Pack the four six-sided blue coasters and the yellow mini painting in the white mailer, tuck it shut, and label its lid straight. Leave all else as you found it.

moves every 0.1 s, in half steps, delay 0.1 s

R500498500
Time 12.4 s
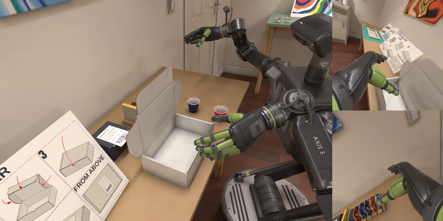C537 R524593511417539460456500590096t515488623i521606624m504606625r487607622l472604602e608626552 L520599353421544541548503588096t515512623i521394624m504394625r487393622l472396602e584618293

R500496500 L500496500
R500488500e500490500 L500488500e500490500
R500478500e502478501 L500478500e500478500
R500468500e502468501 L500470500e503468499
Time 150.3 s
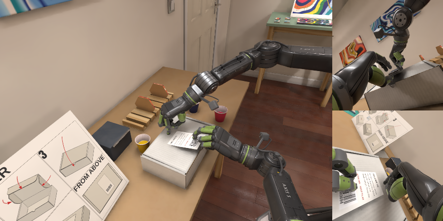C537 R493635394477597492408475470000t521543580i518545624m506544574r490540567l478539560e590586447 L518629376423547543546588486016t515470624i523438626m506438625r490460566l479461559e561619276

Ri500496498
Lt500499501
Ri499499499
Ri499500499
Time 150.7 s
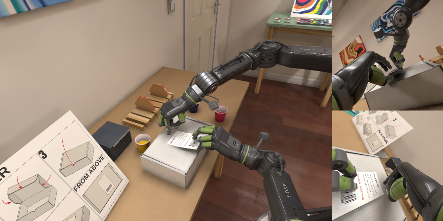C537 R493635394477597492408475470000t521543580i518545624m506544574r490540567l478539560e590586447 L518629376423547543546588486016t515470625i523438626m506438625r490460566l479461559e561619276

Ri499500500
Ri499499499
Ri499499499
Ri499500499
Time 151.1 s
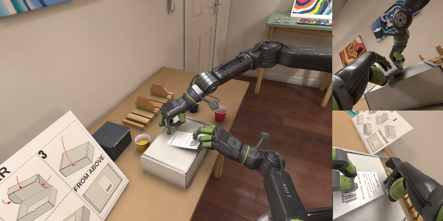C537 R493635394477597492408476470000t521544580i517546624m506544574r490540567l478539560e590586447 L518629376423547543546588486016t515469625i523438626m506438625r490460566l479461559e561619276

hold
Ri498501500 Lt500500499
hold
Ri498502500
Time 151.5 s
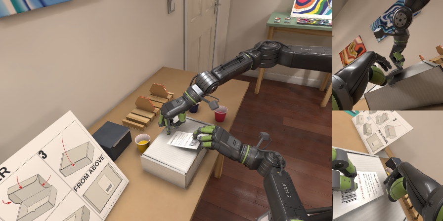C537 R493635394477597492408476470000t521544580i517546624m506544574r490540567l478539560e590586447 L518629376423547543546588486015t515469624i523438626m506438625r490460566l479461559e561619276

Ri498502500 Lt499501500
Ri498503500
Ri498504501
Ri497504501
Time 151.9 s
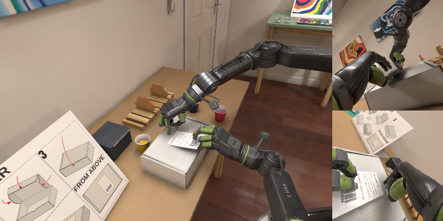C537 R493635394477597492408476470000t521544580i517547624m506544574r490540567l478539560e590586447 L518629376423547543546588486016t515470624i523438626m506438625r490460566l479461559e561619276

Ri497505501
Ri497505501
Ri497506501 Lt500500501
hold
Ri497507501
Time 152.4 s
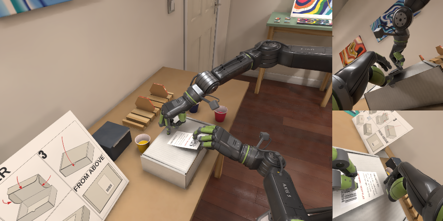C537 R494635394477597492408476470000t521544580i517547624m506544574r490540567l478539560e590586447 L518629376423547543546588486016t515470625i523438626m506438625r490460566l479461559e561619276

Ri496508501
Lt501500500
Ri496509502
hold
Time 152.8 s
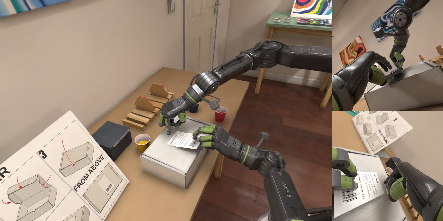C537 R494635394477597492408476470000t521544580i517548624m506544574r490540567l478539560e590586447 L518629376423547543546588486016t515470625i523438626m506438625r490460566l479461559e561619276

Ri496509502 Lt500500499
L498500499
Ri496509502
hold
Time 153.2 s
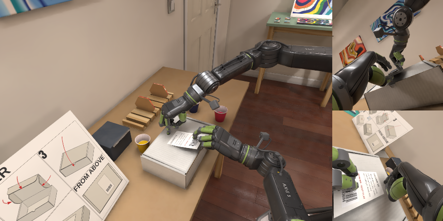C537 R494635394477597492408476470000t521544580i517548625m506544574r490540567l478539560e590586447 L518629376423547543546588486016t515470624i523438626m506438625r490460566l479461559e561619276

hold
R506496507i496509501 Lt500501500i500507499m500504500
R515474517
R536470540501500498500i498503500 Lm500504500
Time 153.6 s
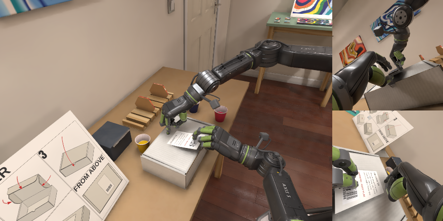C537 R495634395478597493407477470000t521544580i516553626m506544574r490540567l478539560e590586448 L518630376423547543546588486014t515470624i524442625m506440625r490460566l479461559e561619276

R559482558501500498500i500497499 Li500504500m500504500
R555502552501500498500i501496499 Li500504500m500504500
R535514531i500497499e525500529 Li500504500m500504500
R515514512 Li500503500m500505500e497496503
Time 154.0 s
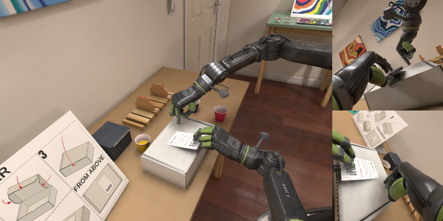C537 R504633405479598493407478470000t521544580i517548625m506544574r490540567l478539560e599584459 L518629376423547543546588486009t515471624i524448625m506445625r490460566l479461559e561619276

R503504503501500498500 Lt500496500i500500499m500500499
Lt501490498i499503498m500502498r500500498l500499498
Lt501483495i498506497m499504496r500500497l501500497
Lt502482493i498507497m499507496r500500497l501499497
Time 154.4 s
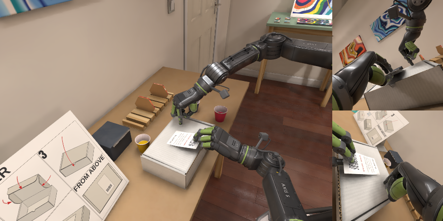C537 R505634406480598494407479470000t521544580i517546624m506544574r490540567l478539560e600583460 L518630376423547543546588486000t516464623i523450624m506448624r490460565l478461558e560618276

Lt501487495r500500497l501499497
R503496499 Lt501487495i498508497m500507498r500500497
R503496499 L504496500i498509497r500500497l500500498
Lt501486496r500500497l500500498
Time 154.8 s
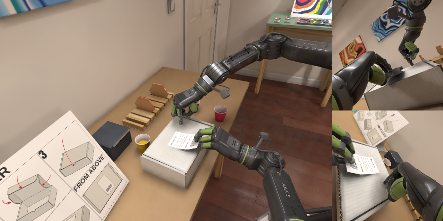C537 R505634406480598494407479470000t521544580i517546624m506544574r490540567l478539560e600583460 L518629376423547543546588486000t516462622i523451624m506450623r490460561l479460555e560618276

Lt501485495i498509496m499507497l500500498
Lt501484494i498509496r500499497l500499498
Lt501483494i497510496m499508496l500499498
R503502499 L499492502497502503500
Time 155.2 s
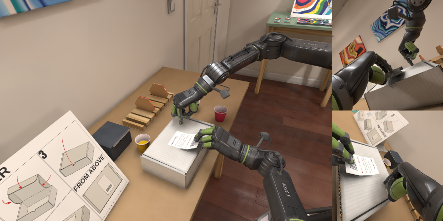C537 R505634406480598494407479470000t521544580i517546624m506544574r490540567l478539560e600583460 L518629376423547543546588486000t516462623i524452624m506451624r490459557l479459552e560618276

R503506499499498502500 L497484503493506506500r499499499l500499499
R503508497499498504500 L495478502491506505500
L494476504491506505500
R503500499 L491474505494506504500t502483493i498511495r500498499
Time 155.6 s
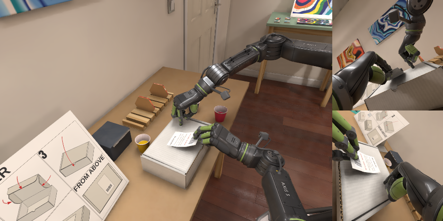C537 R505635406478597493408477469000t521544580i517546624m506544574r490540567l478539560e600584460 L517626377423547543542588480000t515462623i522452625m506451624r490458556l478458551e559616275

L487476506
Ri500502501 L486472508
L487470510498500499500
Ri499503501 L488466508e486476508
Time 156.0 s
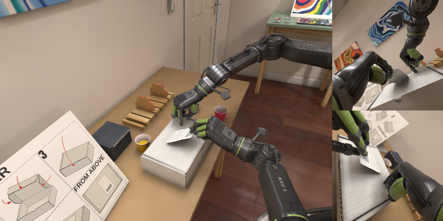C537 R505635406478597493408477469000t521544580i518546624m506544574r490540567l478539560e600585461 L514621379423547544541588477000t516462623i524453624m506451624r490457556l478458551e558613275

L489462506e487474506
Ri499503501 L489460506e489478506
L489458506e491480507
L493470506e494486504
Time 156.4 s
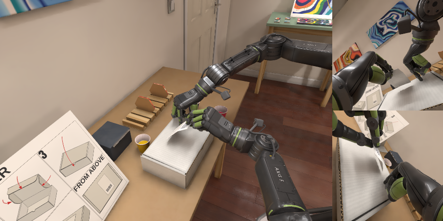C537 R505635406478597493408477469000t521544580i517547624m506544574r490540567l478539560e600585461 L511613380423547543541588477000t516462623i524453624m506451624r490457556l478458551e555608277

Ri499503501 L499484502e497492503
hold
hold
hold
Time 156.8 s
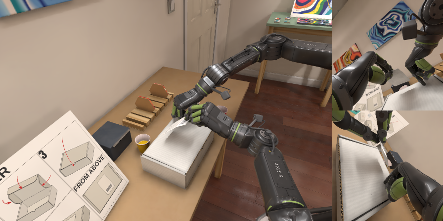C537 R505635406478597493408477469000t521544580i517547624m506544574r490540567l478539560e600585461 L510610381423547543541588476000t516462623i524453624m506451624r490457556l478458551e554606278

hold
Ri499504501
L500500500
hold
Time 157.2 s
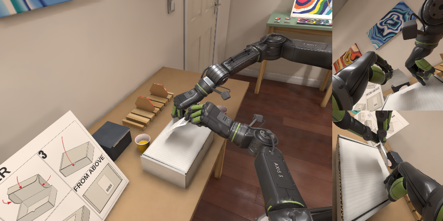C537 R505635406478597493408477469000t521544580i517548625m506544574r490540567l478539560e600585461 L510610381423547543541588477000t516462623i524453624m506451624r490457556l478458551e554606277

hold
L501498498
hold
R503498499 L501500498502500501500
R503490499i499505501 L497514501508498497500
R500482500 L492528503511496494500
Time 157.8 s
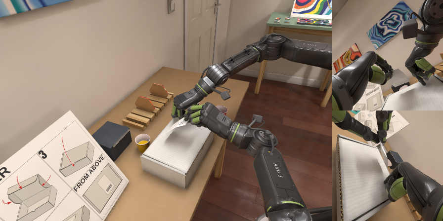C537 R505635406478597493408477469000t521544580i517548624m506544574r490540567l478539560e600585461 L510610381423547544541588477000t516462623i524453624m506451624r490457556l478458551e554606277

R500474500i500502501 L497532503509496495500i495511495m500507496
R503474499i500501500 L504532500505498498500
R503474497i500499500 L510530495
R500476494 L511528494i501511495m499506497e505512498
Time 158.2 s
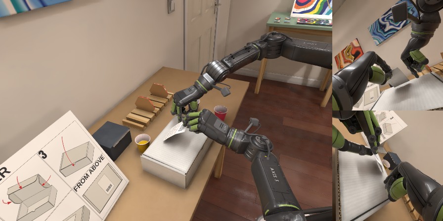C537 R505631406478597493408477469000t521544580i517549625m506544574r490540567l478539560e601583461 L509617381424547545545588483000t515462623i518452625m507452624r490457556l478458551e556612279

R495480485 L512530492e505510498
R492486477 L511530494e507512498
R488492471 L511528494
R485498468 L509524495
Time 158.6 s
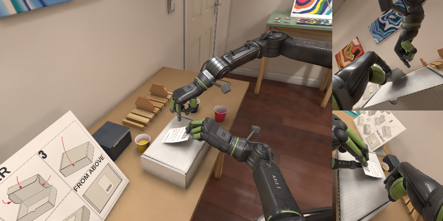C537 R504627403479597493408477469000t521544580i517548624m506544574r490540567l478539560e599581459 L511624380424547545544588484000t515462623i519452625m507452624r490457556l478458551e558614278

R486504464 L506514496
R485508466
R488514470
R492520476
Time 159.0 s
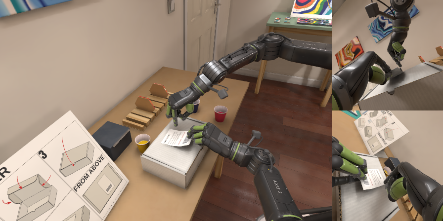C537 R500628396479597493408478469000t521544580i517548624m506544574r490540567l478539560e594582453 L512628379424547545544588484000t515462623i519452625m507452624r490457556l478458551e559616278

R493522480
R495520485
R500512489
hold
